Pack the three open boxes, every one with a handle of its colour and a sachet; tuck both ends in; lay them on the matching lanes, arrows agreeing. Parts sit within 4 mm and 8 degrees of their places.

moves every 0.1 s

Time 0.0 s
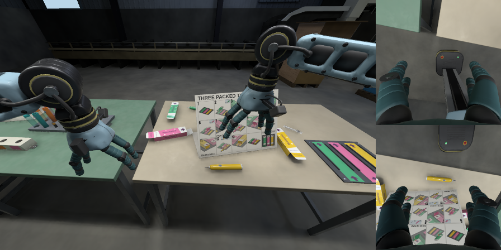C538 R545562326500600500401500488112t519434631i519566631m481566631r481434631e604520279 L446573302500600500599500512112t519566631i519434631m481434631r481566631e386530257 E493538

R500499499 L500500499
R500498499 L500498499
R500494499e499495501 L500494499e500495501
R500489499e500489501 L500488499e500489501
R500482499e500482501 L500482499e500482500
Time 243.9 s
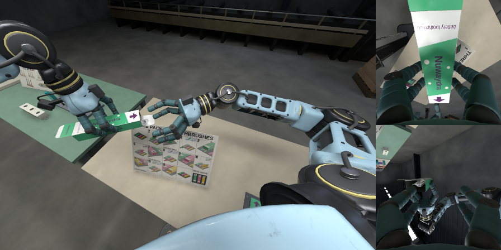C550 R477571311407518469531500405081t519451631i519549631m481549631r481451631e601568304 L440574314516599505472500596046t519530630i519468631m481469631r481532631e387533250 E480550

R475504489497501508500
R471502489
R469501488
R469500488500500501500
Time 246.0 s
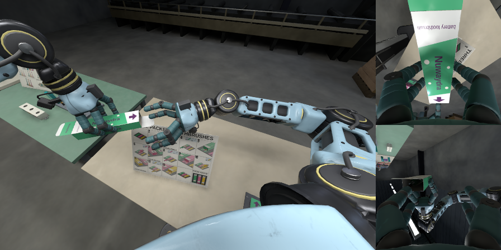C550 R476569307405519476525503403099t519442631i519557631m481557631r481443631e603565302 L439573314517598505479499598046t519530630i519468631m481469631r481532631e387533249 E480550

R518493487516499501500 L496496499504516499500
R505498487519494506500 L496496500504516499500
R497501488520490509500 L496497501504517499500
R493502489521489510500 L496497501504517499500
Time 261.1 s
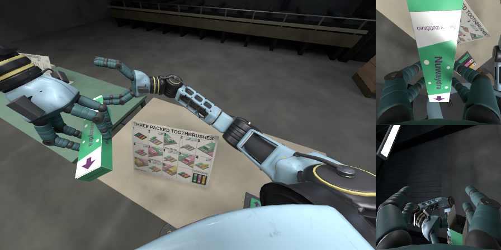C550 R437553337411471465479594473101t518442631i519559631m481559631r481442631e546589313 L447558292530595492591474533046t519530630i519468631m481469631r481531631e384536244 E480550

R493485498497500498500
R490479496496500498500
R491478495496500498500
R494480494
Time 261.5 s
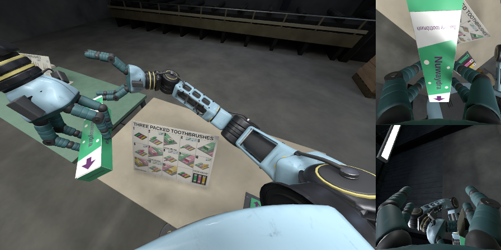C550 R434547336410472466482594470101t518442631i519559631m481559631r481442631e545586314 L447558292530595492591474533046t519530630i519468631m481469631r481531631e384536244 E480550

R497484494
R501489492
R503493491
R505497490
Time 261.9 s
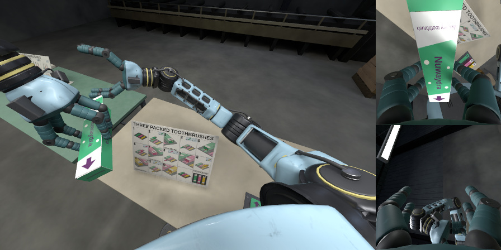C550 R433544334410472467482593469101t518442631i519559631m481559631r481442631e545585315 L447558292530595492591474533046t519530630i519468631m481469631r481531631e384536244 E480550

R505499489
R505501490e507501501
R505501491
R504502492
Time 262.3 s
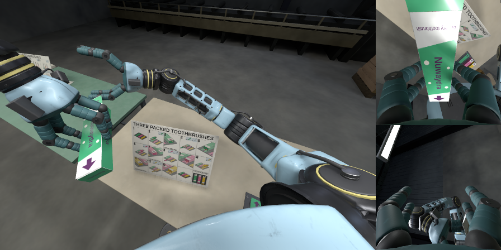C550 R434544332410472467482594470101t518442631i519559631m481558631r481442631e547585315 L447558292530595492591474533046t519530630i519468631m481469631r481531631e384536244 E480550

R504502492
R504502494
R504502494499499500500m500501500
R503505498493497498500
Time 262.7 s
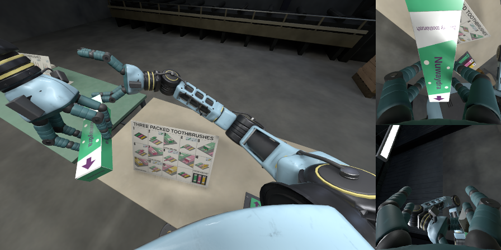C550 R435545330410472467482593469101t518442631i519559631m481559631r481442631e549586315 L447558292530595492591474533046t519530630i519468631m481469631r481531631e384536244 E480550

R501508501487495495500m500501500
R499512504482494493500
R498513505480493492500 L501500499
R498514505478493492500
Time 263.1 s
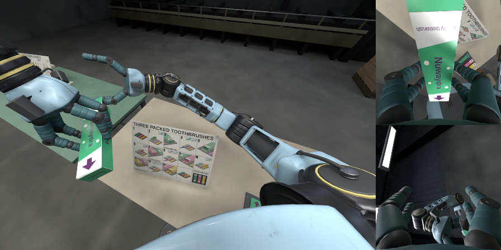C550 R435548332410472466490588453101t518442631i519559631m481559631r481442631e549586315 L447558292530595493591474533046t519530630i519468631m481469631r481531631e384536244 E480550

R498514504478493492500
R498514503478493492500m500501499
R498514502478493492500
R499514501478493491500
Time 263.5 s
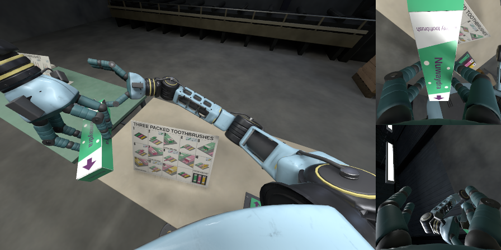C550 R434553333410471466501575434101t518442631i519559631m481560631r481442631e548586315 L447558292530595493591474533046t519530630i519468631m481469631r481531631e384536244 E480550

R499514500477493491500
R499514499478493491500 Lt500491499i501514497m501514498r501486497
R499515498478493492500m500499500
R499515497478493492500m500499501
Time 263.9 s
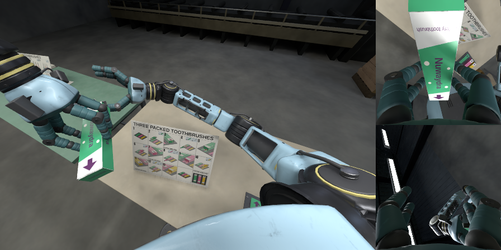C550 R433558333410472466513557419101t518442631i519559631m481560630r481442631e548587315 L447558292530595493591474533046t519530631i519468631m481469631r481531631e384536243 E480550

R500515496478493492500
R500515494477493491500m500499501
R501515493477493492500
R501513491480493492500
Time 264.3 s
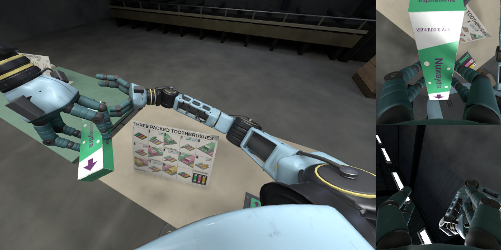C550 R432563332410472466523535409101t518442631i519559631m481559631r481442631e549587314 L447558292530595493591474533045t519530631i519468631m481469631r481531631e384536243 E480550

R502509491485495494500
R503503493495498498500
R505497494505501502500
R506491495514504506500
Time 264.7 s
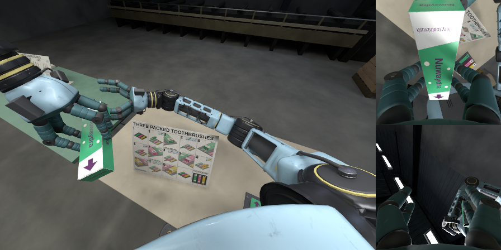C550 R433564330410472466525530408101t518442631i519559631m481557632r481442631e550588314 L447558292530595493591474533045t519530631i519468631m481469631r481531631e384536244 E480550

R506487495520506508500
R506486496523507509500m500502499
R506485496524508509500m500504499
R506485496524508509500m500505498
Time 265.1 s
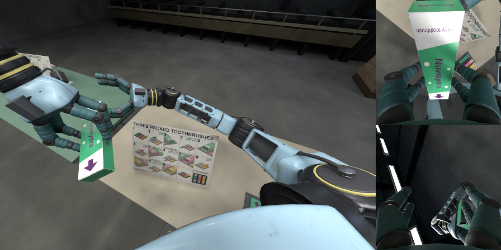C550 R435560329410472466515552416101t518442631i519559631m481555632r481442631e551589313 L447558292530595493591474533045t519530631i519468631m481469631r481531631e384536243 E480550

R507485496524508509500m500506498
R507486495524508509500m500507498
R507487493524508509500m500507498
R507487492524507509500
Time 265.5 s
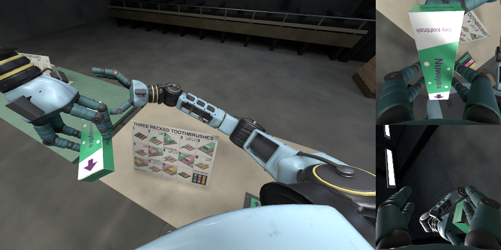C550 R436556328410472467503573432101t518442631i519559631m481559631r481442631e552589313 L447558292530595493591474533046t519530631i519468631m481469631r481531631e384536243 E480550

R507489492522507509500m500505499
R506495495516505507500
R505501499511503505500
R502502502511500505500
